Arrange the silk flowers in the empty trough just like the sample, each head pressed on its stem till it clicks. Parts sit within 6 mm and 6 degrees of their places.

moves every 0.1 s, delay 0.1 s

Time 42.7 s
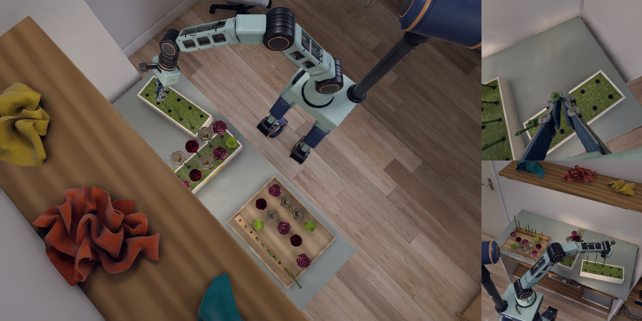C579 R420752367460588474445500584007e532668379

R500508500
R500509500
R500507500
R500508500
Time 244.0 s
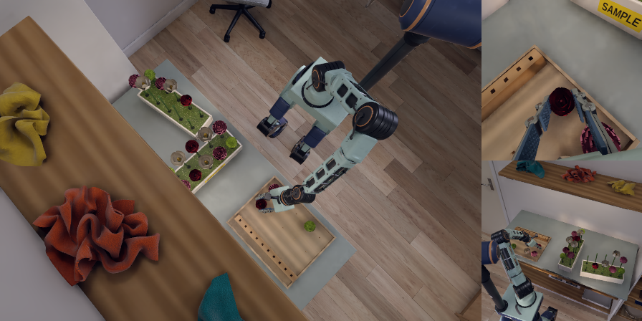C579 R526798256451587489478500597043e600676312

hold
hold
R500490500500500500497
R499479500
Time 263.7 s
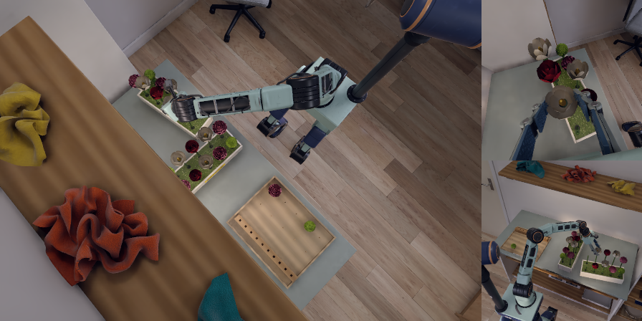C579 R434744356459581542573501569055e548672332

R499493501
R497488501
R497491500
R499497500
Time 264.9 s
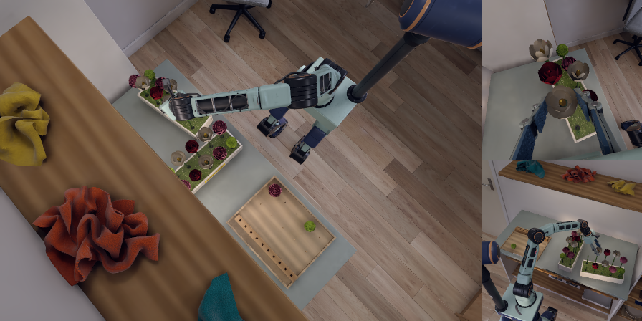C579 R433743357460582542573500569057e547672333

hold
hold
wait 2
R505494495
R511488489
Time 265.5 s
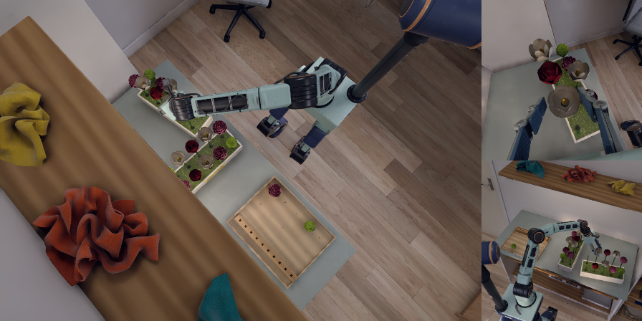C579 R433743357460582542573500569070e547672333

R517482483
R521479480
R527476474500499500500
R533476470500498500500
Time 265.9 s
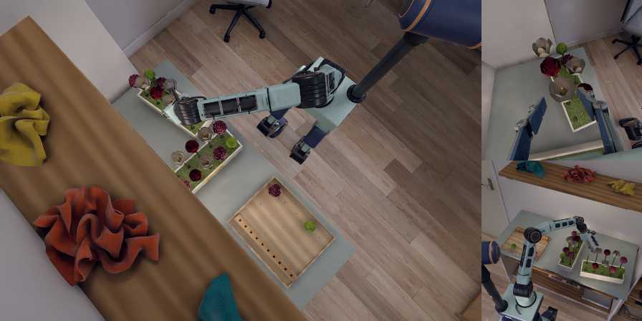C579 R439736350460582542573500569070e554668332

R537480469500496499500
R539485467500494499500
R539491467500493499500
R540496466500493499500
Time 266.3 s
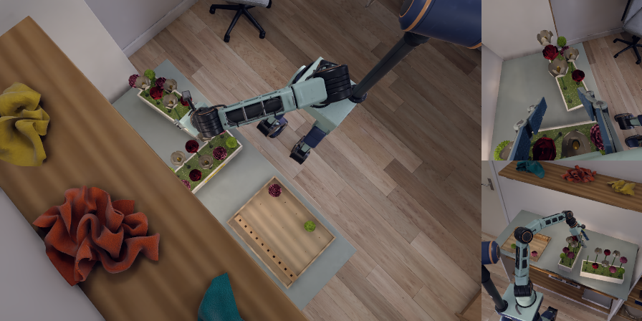C579 R455727336457582539568501573070e568661334

R541502465500492499500
R541506465500491498500
R539511466499491498500
R538516466499491498500
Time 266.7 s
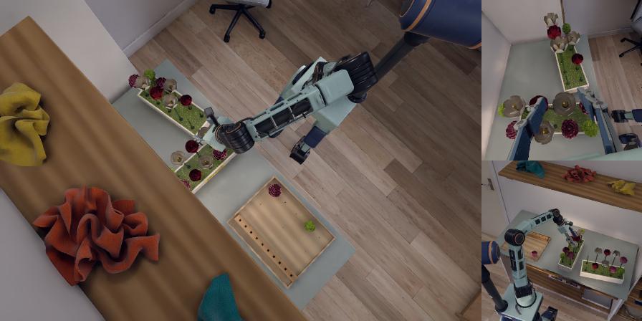C579 R470727323454582534560500580070e581656339

R538521467499490499500
R536524468500490499500
R534526470500490498500e514500499
R534529471499489498500e514501497
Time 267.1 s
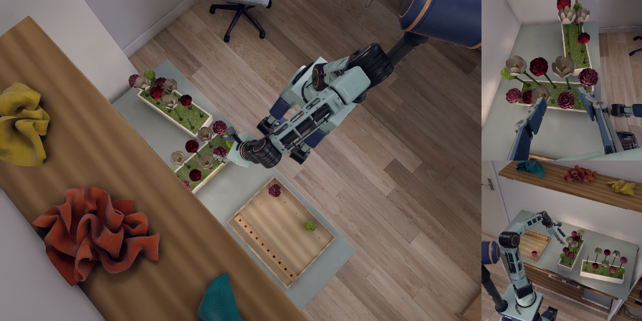C579 R489736306450583525545500589070e589654342

R534531473499489498500e512501498
R535533474499489498500
R535533476499490498500
R536532477499490498500
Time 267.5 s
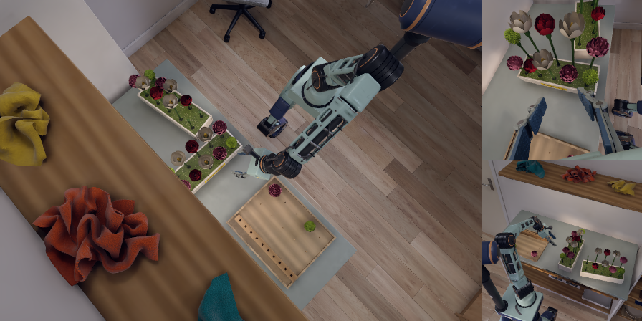C579 R503750294449584516530500595070e595655340

R538532479500490499500
R539532480500491499500
R540530481500492498500
R541528482499492498500
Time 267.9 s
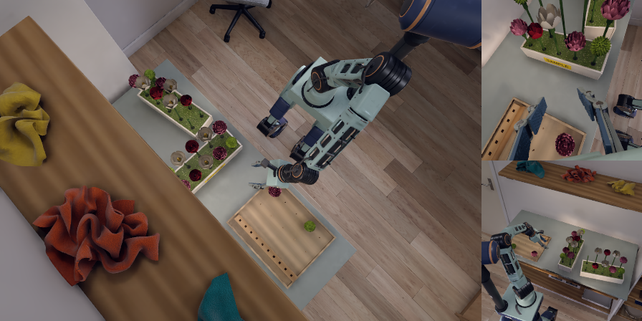C579 R520764284448585509516500599070e601657337

R544528483499492498500
R543526484500492499500
R541524485500493499500
R537521487500493499500
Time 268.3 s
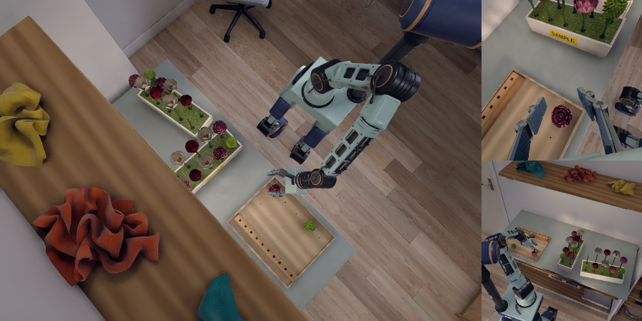C579 R538776276449586502504500600070e609660333

R528516491500494499500
R518512494500496499500
R508506498500498499500
R502502499
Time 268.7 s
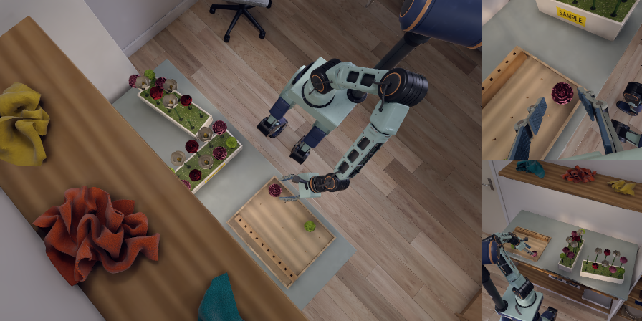C579 R550783272449586498496500600070e615663331

hold
hold
R497506500
R493513500
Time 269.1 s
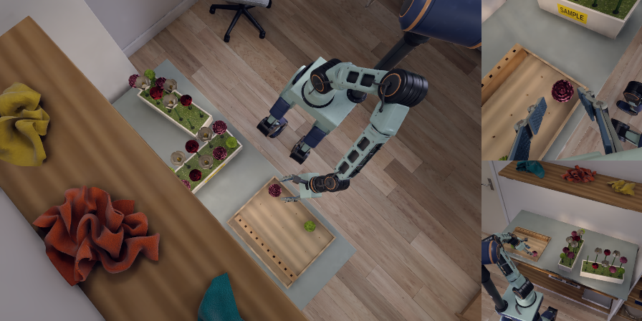C579 R551784272450586498495500600070e614663331

R489520500
R487523499
R487522499
R488519499
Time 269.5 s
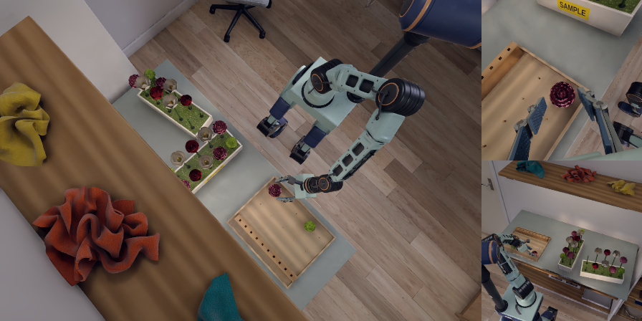C579 R547792272450586498495500600070e614668325

R491515500
R495510500
R497505500
hold
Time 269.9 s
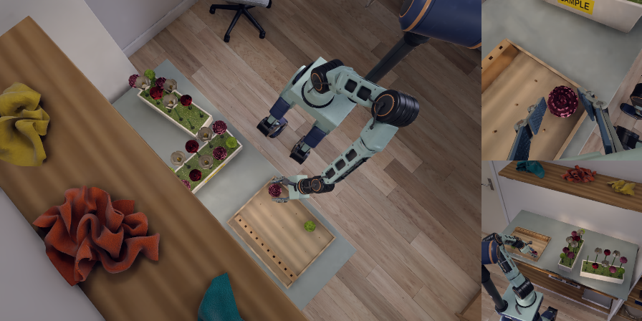C579 R543798271450586498495499600070e613672319

hold
R501499500500500499476
hold
R500500500500500500500
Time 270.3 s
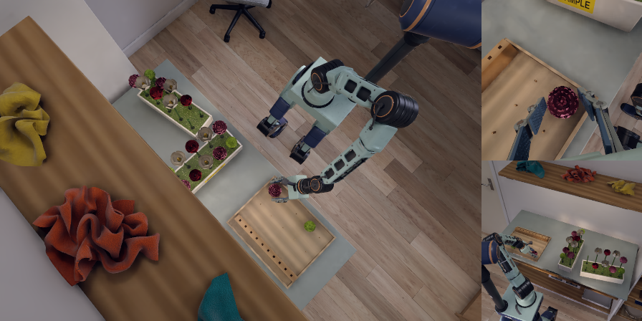C579 R543799271450587498495500600070e612672319

hold
hold
hold
hold
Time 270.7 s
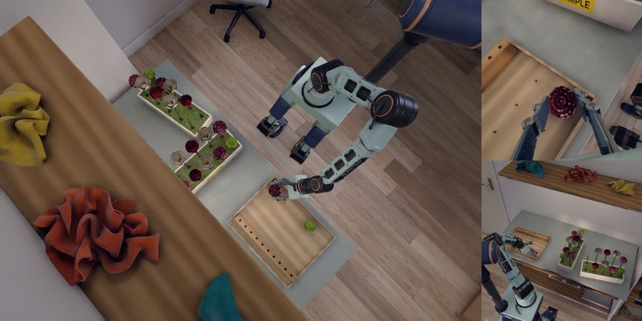C579 R543798271450587498495500600051e612672319

hold
hold
R499492500
R498483500
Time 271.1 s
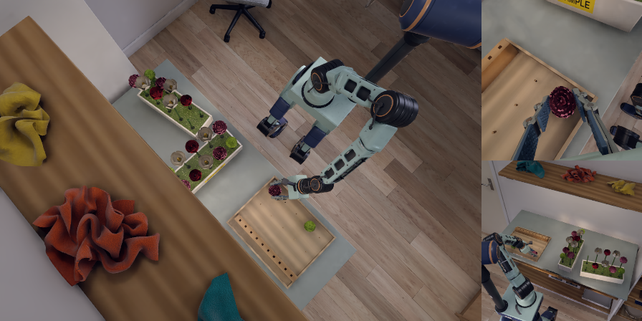C579 R543798271450587498495500600048e612672319

R493478502
R486477505500501500500
R475473508500503500500
R466467511500504501500
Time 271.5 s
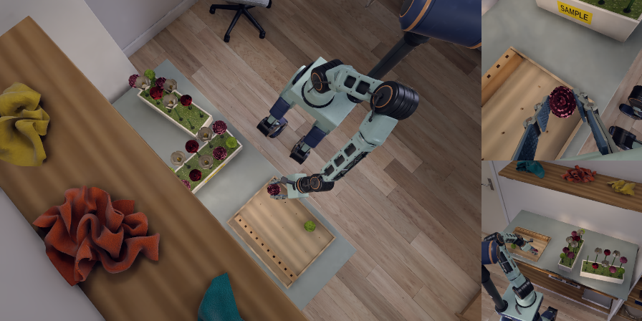C579 R540790272450587498495500600048e609666324

R461465512500503501500
R460465512500503500500
R460464513500504500500
R461464513500504500500
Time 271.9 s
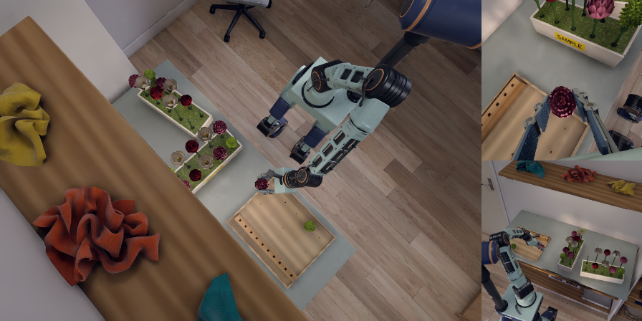C579 R526777277450587500500500600048e600659332

R461463513500503501500
R462463513500503501500
R463462513500503501500
R464462514500503501500
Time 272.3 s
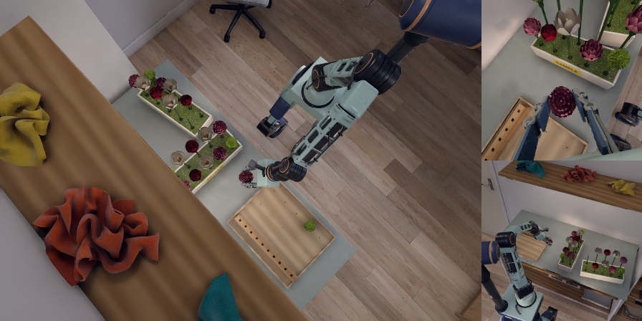C579 R507759284450587503506500600048e592655339

R463462516500503501500
R464463518500503500500
R465463520
R466465522501502501500
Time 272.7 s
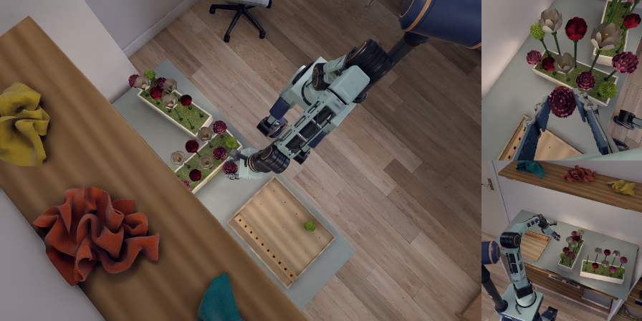C579 R491742291450587505510500599048e586653344

R465467525
R465470529
R466474534
R468478537
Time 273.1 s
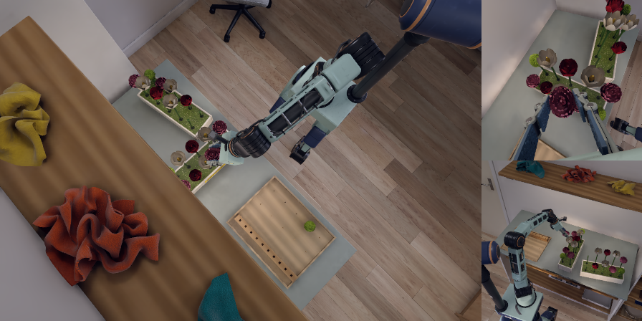C579 R476728302450587506512500599048e581652348

R470486541
R472494545
R476503548
R481512548
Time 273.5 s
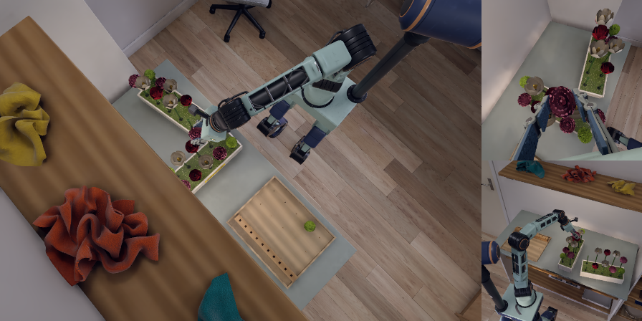C579 R463721320450586506512500599048e577651354

R486520547
R490528544
R494534540
R497539538
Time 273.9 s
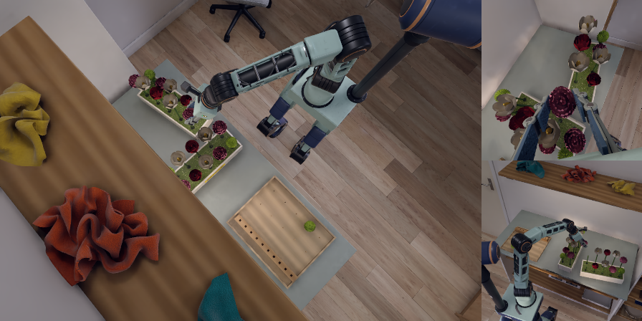C579 R457730341450586506512500599048e574650359

R500542533
R501545529
R502545522
R502543516
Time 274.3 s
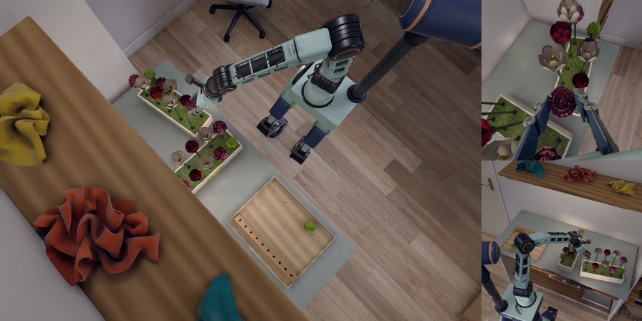C579 R456748355450586506512500599048e570650360

R502532508
R501522504
R501511502
R500503500
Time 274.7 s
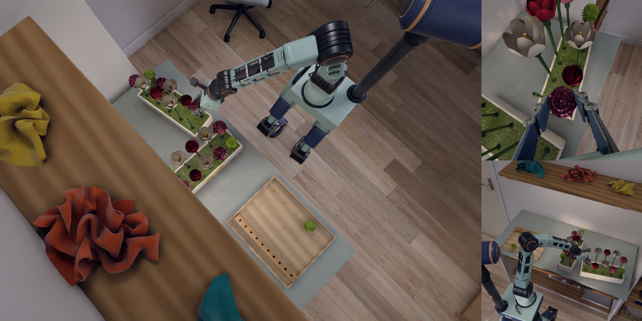C579 R457763360450586506512500599049e564653357

hold
hold
R501505500
R501509500
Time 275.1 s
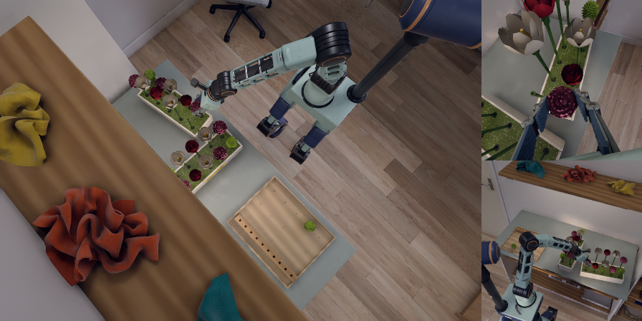C579 R457764360450586506512500599053e564653357

R501509500
R500507500
R500508500
R500509500
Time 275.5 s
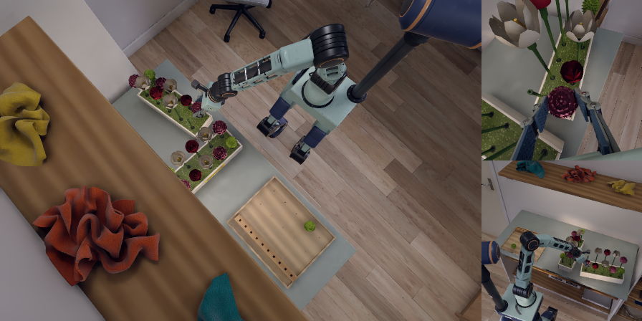C579 R457767360450586506512500599055e562654356

hold
hold
hold
R500505500
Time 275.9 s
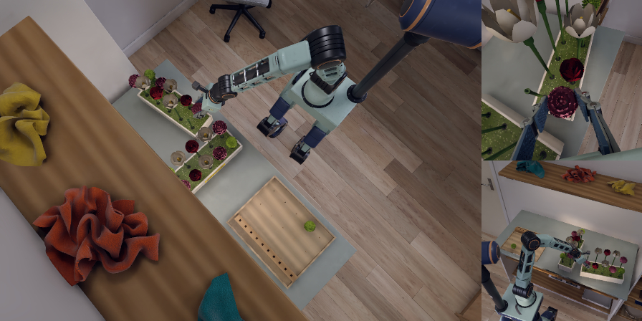C579 R457769360450586506512500599055e561654355

R500510500
R500510500
R501510500
hold
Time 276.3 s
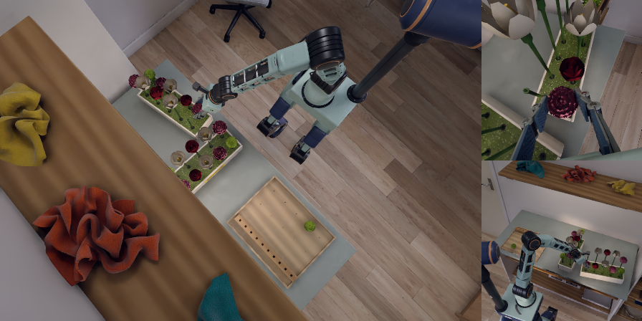C579 R457771360449586506512500599055e560655355

hold
R502505500
R502500500500500498500
R501495500
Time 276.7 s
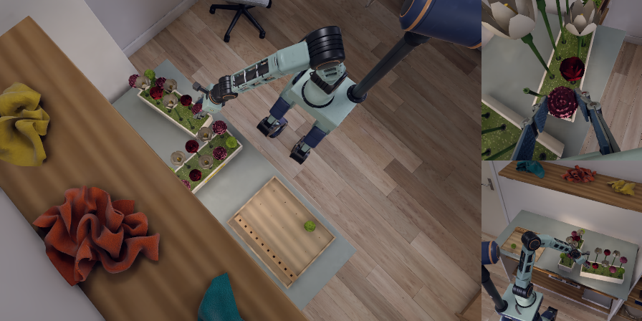C579 R457771360449586506512500599055e560655355

R500490501
R500491501
hold
hold
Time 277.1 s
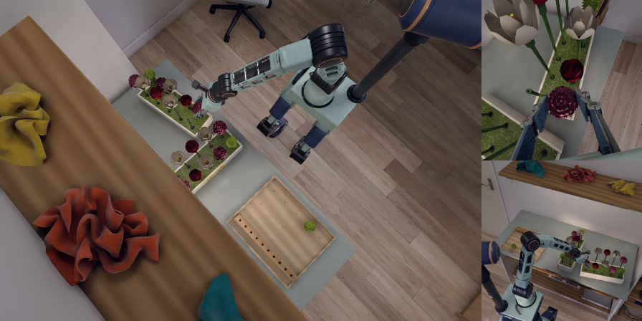C579 R458768360450586506512500599055e562654356

hold
R500505500
R500509500500500500515
R500508500
hold
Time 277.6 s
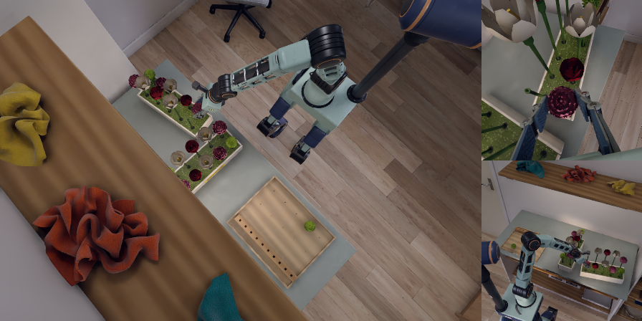C579 R458769360450586506512500599055e561654356

hold
hold
hold
hold
